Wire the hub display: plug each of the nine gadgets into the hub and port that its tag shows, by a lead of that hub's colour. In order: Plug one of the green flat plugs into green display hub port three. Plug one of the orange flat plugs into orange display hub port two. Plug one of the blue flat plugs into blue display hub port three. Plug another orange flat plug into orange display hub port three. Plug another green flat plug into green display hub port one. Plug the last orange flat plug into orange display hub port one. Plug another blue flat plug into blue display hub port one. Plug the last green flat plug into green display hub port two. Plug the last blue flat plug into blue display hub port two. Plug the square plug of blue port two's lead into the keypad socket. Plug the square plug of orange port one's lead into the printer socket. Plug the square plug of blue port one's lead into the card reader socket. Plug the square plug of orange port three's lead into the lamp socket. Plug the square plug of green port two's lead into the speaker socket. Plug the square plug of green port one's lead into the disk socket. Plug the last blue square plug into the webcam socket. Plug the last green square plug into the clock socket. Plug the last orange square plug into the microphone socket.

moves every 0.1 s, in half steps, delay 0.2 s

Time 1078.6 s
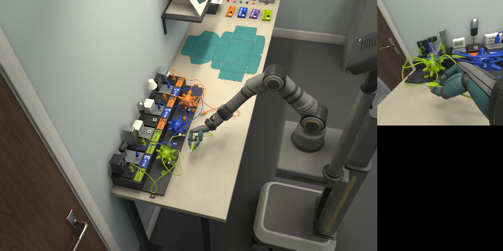C550 R479845509473551418406505534003t514529604i513550605m506538552e566763529

R514444519473468463500t501514495i503486494
R511444519478468456500t501515495i503484494
R511446519485470449500t501517494i503483493
R511446519492472441500t501514495i502486495
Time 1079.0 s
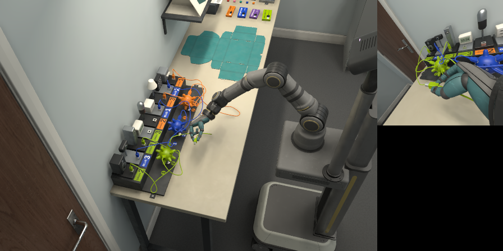C550 R482835512495539408404523515002t515529604i514549605m506538552e568763532

R511444519502476434500t501516494i502484493
R512444521511482427500i500483493
R516442523524490424500
R520442525538500420500t503516494i501483493
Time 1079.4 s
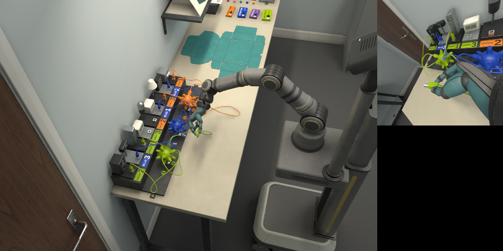C550 R485826515520532408415552500001t514530604i517549606m506538552e565766532

R526442528551510421500
R531448532563520427500
R536456536572530435500
R538464539578538448500
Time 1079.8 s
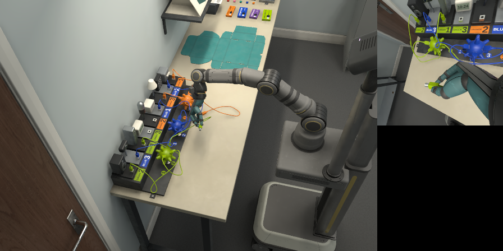C550 R489818519536538415444582513002t514530604i515549606m506538552e561769528

R541472542581544458500
R541480542585548470500
R542486544586552482500
R543490543587554494500
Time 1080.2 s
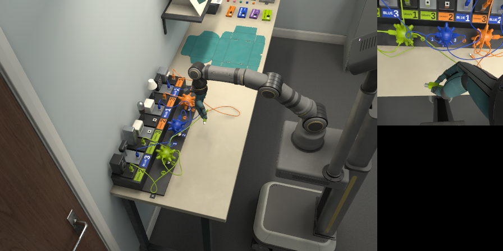C550 R495813525534561428475580555002t514530604i516549606m506538552e561766521

R545492544587556504500
R546494543584556513500
R548496542580554521500
R547498540572546527500
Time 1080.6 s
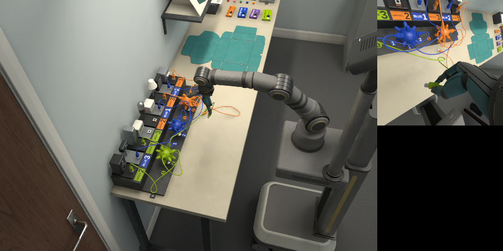C550 R501812533519587455501546589002t514530604i516549606m506538552e568759510

R544500537560538528500e563468464
R535502531546528523500e550476476
R528502524534522520500t504517494e535484484
R519502519522514514500t503511496i500488495
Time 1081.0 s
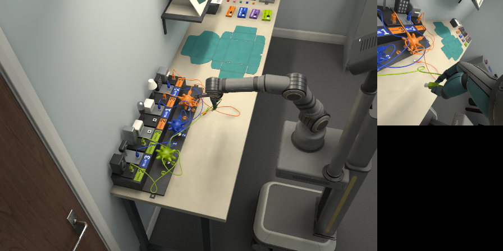C550 R507812540499599489521511597002t514530604i516549606m506538552e579752503

R511502512513508508500t503507498i499492497
Rt501507498
R502500503503502500500
Ri501493498
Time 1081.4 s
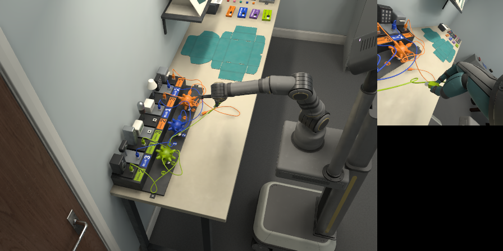C550 R510812543492600502528501596002t516529604i514550605m506538552e584750501

R501500502
hold
hold
hold
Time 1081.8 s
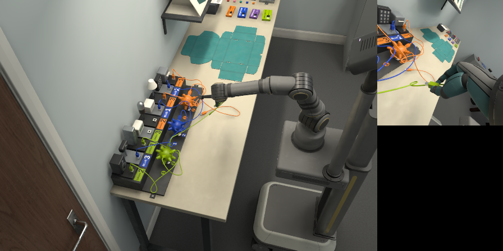C550 R510812543492600503529500596002t516529604i513550606m506538552e584750501

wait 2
Rt499507498 B506503500
B516509500
B528517500
B538523500
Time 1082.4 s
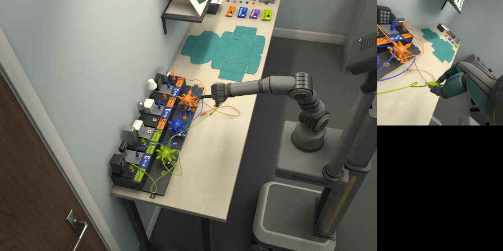C550 R509812543491600502529500596002t516529604i513550606m506538552e583750500

B547527501
B553530501
B556532501
B556532500
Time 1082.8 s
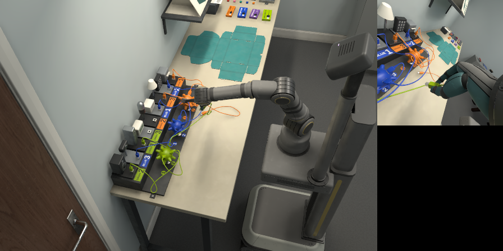C550 R489812538491600502529500596002t516529604i513550606m506538552e566750496

Rt498507497i501492497 B553530500
B549528500
B541524501
B532519501
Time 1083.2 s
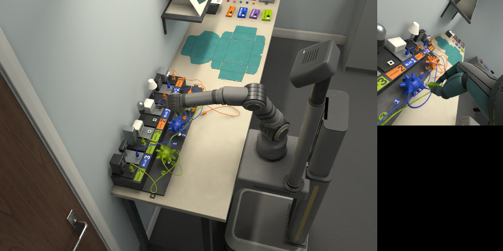C550 R463813532492600503529500596003t515529604i513550605m506538552e540750490

B521512500
B510505500
hold
hold
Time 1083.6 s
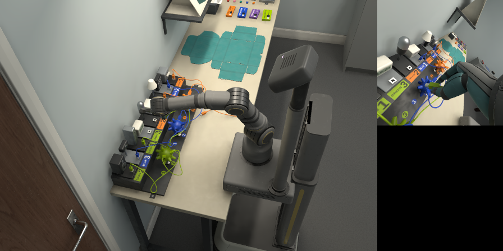C550 R449813528492600503529500596003t513529604i513549605m506538552e524750486

hold
hold
hold
hold
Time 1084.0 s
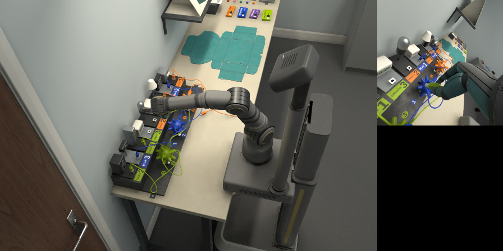C550 R450812528492600502529500596003t513529604i513550605m506538552e524750486

hold
R473504507t501508498
R446514514
R427550519
R426590517t501509498i501491498
R441616514t501510497i502490497
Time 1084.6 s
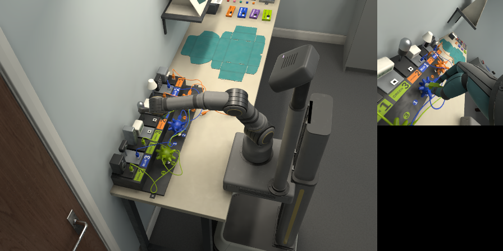C550 R447813529492600503529500596003t514529604i513550605m506538552e521751486

R457624512t501512496i502487495
R473608507t501513495i502486494
R483584507t502515495i503484494
R491556504t502517494i503483493
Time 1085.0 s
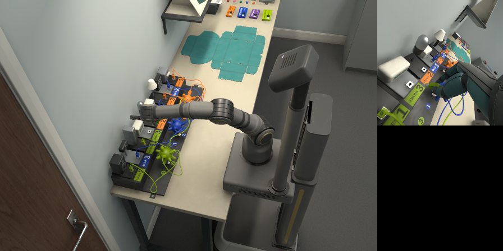C550 R436828531492600503529500596002t514529604i513549605m506538552e508761483

R495534504t501512496i502488496
R498518501500502500500t500507498i501492498
hold
hold
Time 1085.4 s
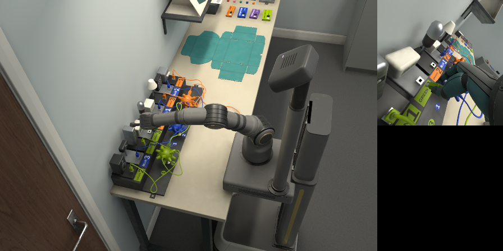C550 R434839532492600503529500596002t514530604i513549605m506538552e503765483

Ri501491497
hold
hold
hold
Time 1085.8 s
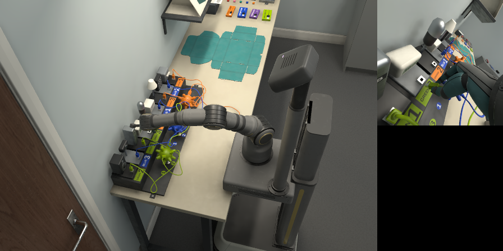C550 R434841532492600503530500596002t514529604i513550606m506538552e503766483

R500498503
R501498504
hold
hold
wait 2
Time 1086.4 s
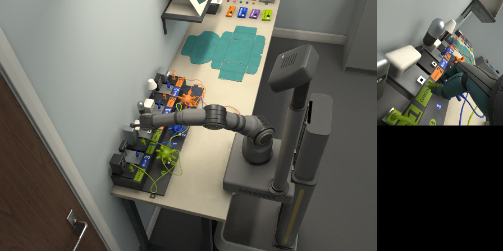C550 R434840532492600503530500596003t514529604i513549606m506538552e503766483

R495502504t500507498i501493497m500500501
R490504507498498501500t500506498
R490504507i501494498
Rt500505498m500499501
R495500504500500500500m500499502
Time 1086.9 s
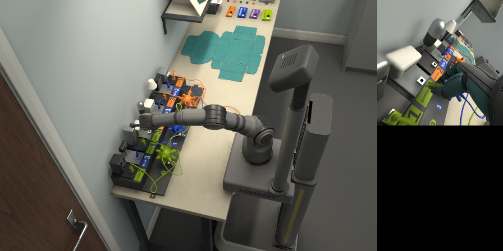C550 R433841532492600503529500596003t514529604i513550605m506538553e502766483

R494496502
R492494503i501495499
R491492504t500505499
R489494505
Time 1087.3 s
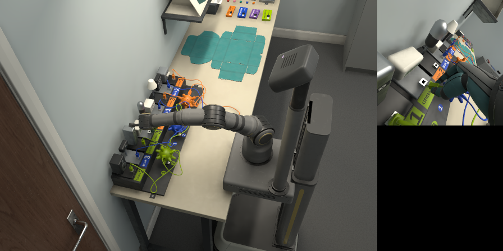C550 R432841533492600502529500596003t514529604i513550605m506537555e501767483

R489494505m500500501
R489494505t500505499i501494498
R489496505
R489496505
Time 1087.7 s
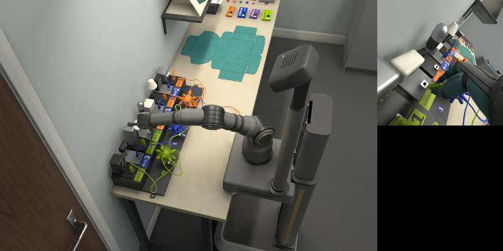C550 R431840533492600502529500596003t513529604i513550606m506537555e501768484

R488498504
R488498504
R488498504t502507498i501492498
R491498504t502508498i501491497m500500499
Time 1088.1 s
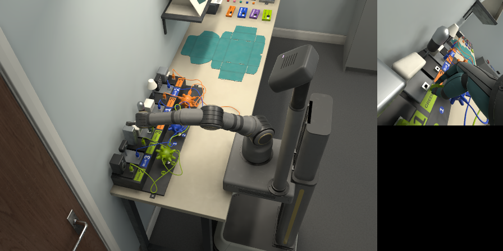C550 R429839534492600502529500596003t512529604i513550606m506537555e500769485

Rt502509498i501490497
Rt502510497i502489496m500501498
Rt503512497i502488496
Rt503512496
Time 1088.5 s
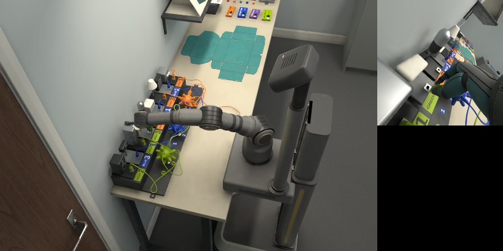C550 R428839534492600502529500596002t511529604i513550606m506537555e499770485

hold
Ri502488496
hold
hold
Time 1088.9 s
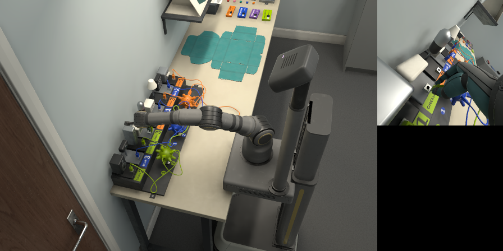C550 R428839534492600502529500596002t510529604i513549606m506538553e499770485

R504496502t504514496i503486495
R507492500502502503500t504517494i503482493
R505484496517508513500t504518493i503482492
R498480494529516523500i503482492
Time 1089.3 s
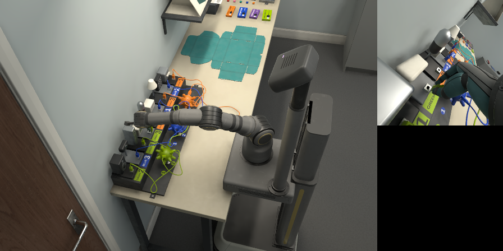C550 R428839534492600502529500596002t510529604i514549606m506538553e499770485

R493488493536518526500t503513495i502487495m500500499
R490496493533518525500t503509497i501491497
hold
R494500499513506511500
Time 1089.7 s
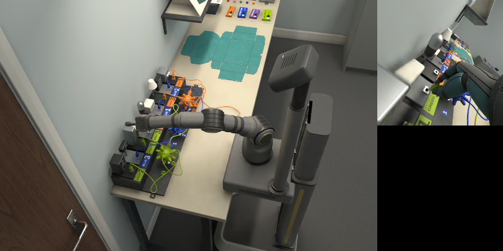C550 R428837534484598514535492593002t511529604i515548605m506538553e500770480

R498500501505502504500i501491497
hold
hold
R497500502499506488500
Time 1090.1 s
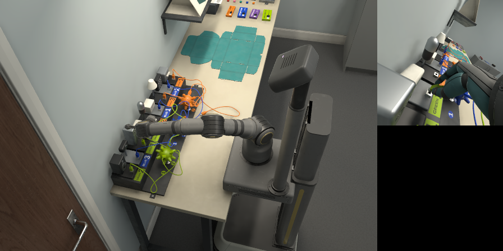C550 R426837533478594525541486590003t512528604i514549606m506538552e500772477

R495500504495510479500
R497504502495510479500
R498506504
R501506502
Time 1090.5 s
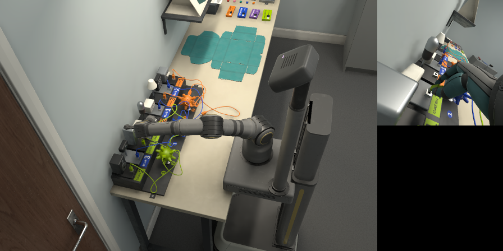C550 R426837533482595525542484589003t512528604i514549606m506538552e498774478

R501506502
R501504502498500497500
R500502503494498495500
R499500506483498490500
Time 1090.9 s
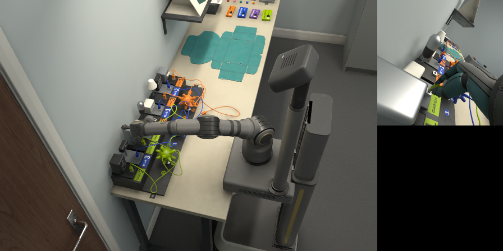C550 R426838533488596524543483589003t512528604i514549606m506538552e496776480

R497500507472498486500
R496500508469500481500
R494500509470500480500
R496500508478500484500
